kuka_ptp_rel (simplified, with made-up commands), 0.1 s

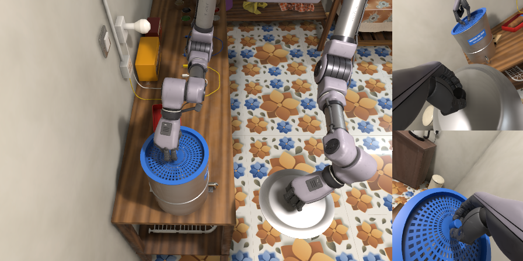R joints 2 9 110 2 -75 11, 488 -326 1031, 0 0 -100, 99 -14 0, 17, tips 15 29 124, 22 62 125, 5 61 125, -12 43 56, -28 40 51. L joints 38 -11 61 26 -86 -69, 602 74 1013, 0 0 -100, -24 97 0, 25, tips 15 -26 124, 22 -65 126, 5 -67 125, -12 -59 122, -31 -60 109. Torso joints 649. Base. Camera 1018 -167 1923, -57 -9 -81, -10 99 -4

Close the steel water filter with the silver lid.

R: PTP_REL {A1 0.58, A2 0.35, A3 1.75, A4 0.32, A5 -2.32, A6 0.13}
R: GRIP(19.0)
R: SET_thumb({thumb_x 0.1, thumb_y -1.3, thumb_z 0.9})
R: SET_index({index_x 0.2, index_y 2.9, index_z 0.3})
R: SET_middle({middle_x 0.0, middle_y 2.5, middle_z 0.4})
L: PTP_REL {A1 2.70, A2 -1.06, A3 -1.89, A4 0.33, A5 -3.40, A6 -3.31}
L: GRIP(9.7)
